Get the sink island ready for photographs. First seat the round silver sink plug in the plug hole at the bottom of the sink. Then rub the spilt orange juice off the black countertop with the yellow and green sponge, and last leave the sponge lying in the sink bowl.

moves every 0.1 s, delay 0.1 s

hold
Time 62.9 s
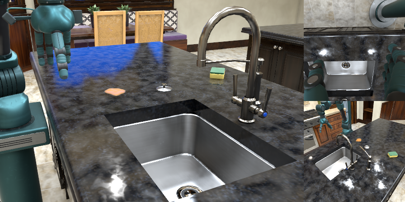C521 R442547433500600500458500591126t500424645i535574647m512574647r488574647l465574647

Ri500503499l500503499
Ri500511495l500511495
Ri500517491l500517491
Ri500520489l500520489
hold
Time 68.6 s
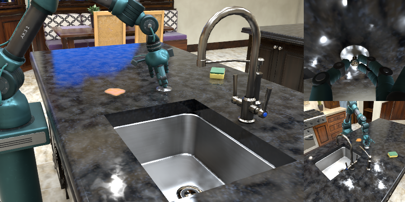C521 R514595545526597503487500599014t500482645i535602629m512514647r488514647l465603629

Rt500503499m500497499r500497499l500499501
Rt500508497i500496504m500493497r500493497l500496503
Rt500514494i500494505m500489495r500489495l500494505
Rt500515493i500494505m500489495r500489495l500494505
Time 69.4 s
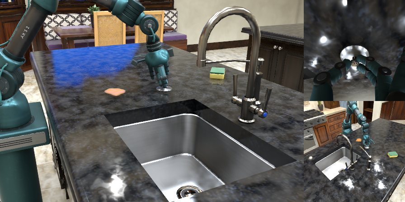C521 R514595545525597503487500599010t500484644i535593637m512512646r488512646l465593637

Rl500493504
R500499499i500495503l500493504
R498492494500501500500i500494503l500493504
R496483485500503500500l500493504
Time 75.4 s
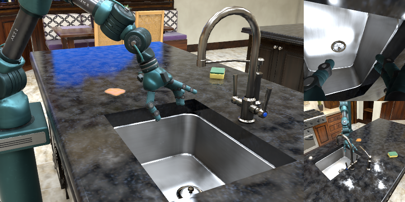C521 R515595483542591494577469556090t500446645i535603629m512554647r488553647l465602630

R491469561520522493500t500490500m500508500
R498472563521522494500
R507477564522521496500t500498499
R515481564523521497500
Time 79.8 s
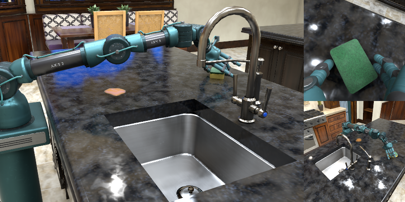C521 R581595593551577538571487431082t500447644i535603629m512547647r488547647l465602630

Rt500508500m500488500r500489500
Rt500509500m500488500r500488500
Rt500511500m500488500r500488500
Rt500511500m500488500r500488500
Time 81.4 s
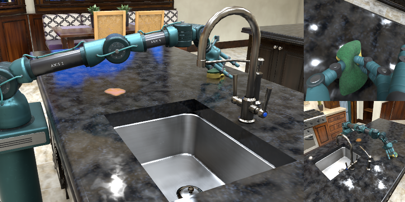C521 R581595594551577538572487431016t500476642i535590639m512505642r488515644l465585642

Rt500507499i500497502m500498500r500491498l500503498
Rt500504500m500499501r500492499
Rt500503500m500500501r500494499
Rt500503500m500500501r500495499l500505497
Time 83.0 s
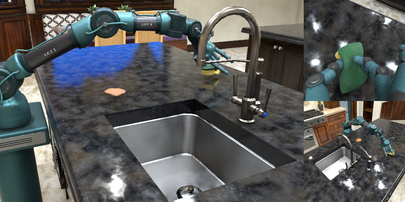C521 R570587587550577539573487433023t500470644i535586641m512505644r488519648l465590639

R455486472500495501500t500504499m500504501r500493498l500497502
R447485468499493501500t500503500i500501499m500504502r500493498l500502499
R444488465499491501500i500506497r500493498l500504497
R441488463500489501500t500503499i500509495m500502501l500506496
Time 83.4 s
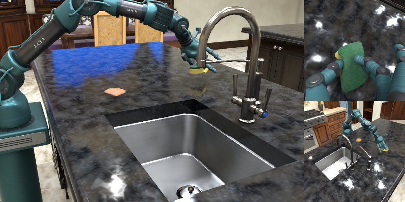C521 R554582577548577542577486438028t500468645i535583643m512508645r488521648l465590639

R440491463500488501500t500504499i500509494r500493498l500505496
R440492464500487501500t500504499i500508495m500501500l500505496
R440494465500487501500i500507495l500504496
R440498464500488501500i500505496m500501500l500506495
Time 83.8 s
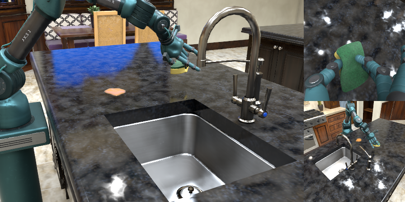C521 R530579562541577549586486451031t500466645i535594636m512509646r488522648l465594636

R439501466500488501500i500504496
R438508467500489501500t500506499m500499500r500491498l500505496
R439515469499490502500t500507499i500505496l500503498
R442524474499492502500t500508499i500503497l500501499
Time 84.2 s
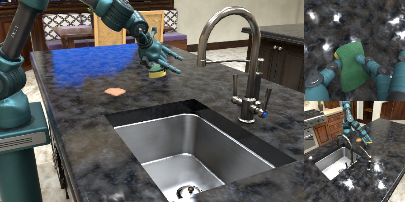C521 R502581548532577555593486465032t500466645i535595636m512509646r488523648l465598633

R446530479500494501500t500507499i500502498l500499501
R454532485500495501500
R465530491t500506499m500501500l500498501
R472524498i500505496r500491498l500500499
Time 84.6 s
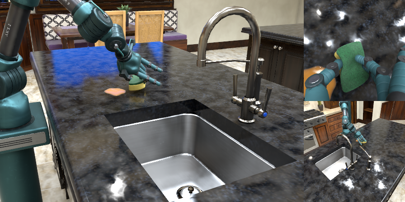C521 R484592542529577557595486471031t500467645i535593637m512509646r488523649l465597634

R475518502500499501500t500505499i500506495l500502499
R470512505i500507495l500501499
R462508508t500506499
R455506511t500507499i500503497m500497500r500485497l500497502
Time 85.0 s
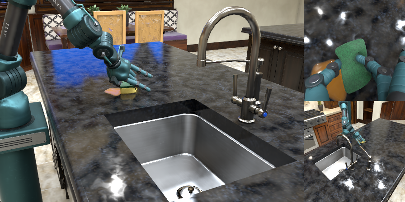C521 R475596542529577557595485472034t500467645i535596635m512511646r488527649l465598633

R453505513t500509498i500499501m500496499r500483496l500494504
R454505511t500509498i500494505m500495499l500493505
R454505509t500508498i500494505m500497499r500484496l500493504
R467505497t500506499r500485497l500494504
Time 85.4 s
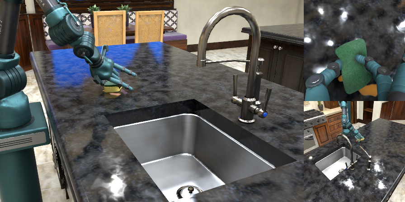C521 R458596546529577557595485472031t500469644i535596635m512510646r488527649l465592637

R486505483t500504499i500499501m500499500r500486497
R510505477i500502498r500487497l500500501
R529504480t500504499i500504497l500503499
R542504485l500504497
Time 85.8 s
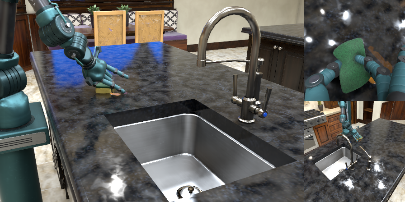C521 R456597541528577558595486472030t500467645i535592638m512508645r488522648l465589639

R547503488t500509499m500499500r500490498l500502498
R547503487t500513498i500500499m500498499r500488497l500498501
R545503485499500500500t500515497i500497502m500497499r500487497l500493504
R527503481i500495503
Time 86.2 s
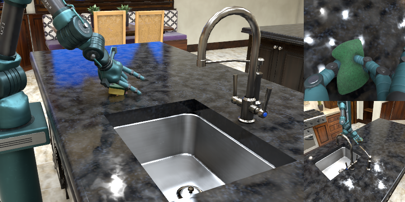C521 R471597536527577558595487472028t500466645i535594636m512506644r488519647l465590638

R501503479t500512498i500493504m500499501r500491498l500493504
R478503485t500510498i500493504m500501501r500493498l500493503
R464503497t500508499i500493504m500502501r500494498l500496502
R457503507t500506499i500495503l500501500
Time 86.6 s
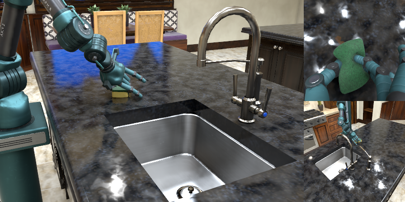C521 R468597530528577557595486473029t500469644i535587641m512508645r488522648l465581643

R454503511t500505500i500500501m500501501r500491498l500506497
R454504511t500504500i500504497l500508496
R454503511i500507495l500509495
R473493499500503502500t500504499i500507495l500508495
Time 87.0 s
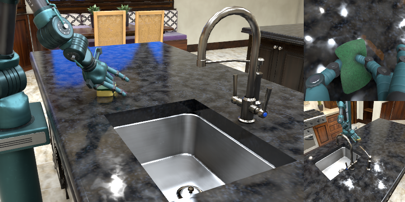C521 R453596534528577557595486472031t500468645i535587641m512510646r488526649l465587641

R499480482500508502500t500503499i500508495l500507495
R524473465500512501500i500506496m500500501r500489498l500506496
R538473457500515501500i500505497m500501500l500505496
R545478453500516501500i500503497
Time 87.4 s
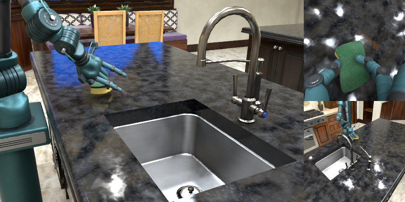C521 R456588523535577552590487459033t500466645i535596635m512509646r488524649l465597634

R548482452500516501500t500507499i500501499m500500499r500490498l500502498
R549485453500515500500t500508499i500500499m500499500r500489497l500503498
R551488453499515500500t500510498i500500499m500497499r500487496l500502498
R550493455499514499500i500501500l500499500
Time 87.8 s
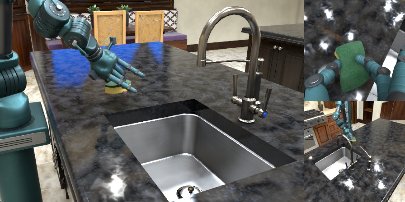C521 R475581504544578544580488441031t500466645i535593637m512509646r488523648l465597635

R549497458499513499500t500509498m500499499r500489497l500497502
R543501464500512499500t500507499i500501499m500501500r500491498l500494504
R535503473500509500500t500506499
R522503484500506499500t500505499m500502501r500492498l500498501
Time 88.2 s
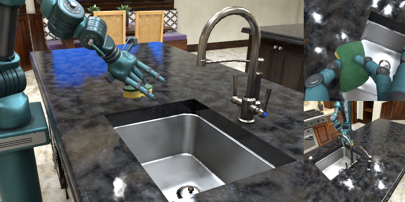C521 R493581490550578537570488429030t500467645i535594636m512508645r488522648l465591638

R510502493l500502499
R501500499499501499500l500504498
Ri500501499l500504498
Rt500506499r500491498
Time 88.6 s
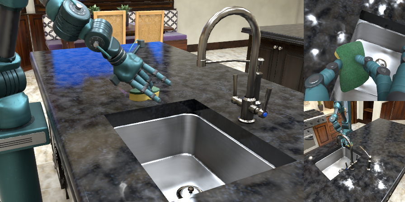C521 R495582488552578535568487428031t500467645i535594636m512509646r488522648l465595636

R501500500t500507499i500499500m500499500r500490498l500503498
R507503495500501500500i500498501l500502499
R517507489500503500500i500497502l500501499
R529516483500506500500t500506499i500499501r500491497
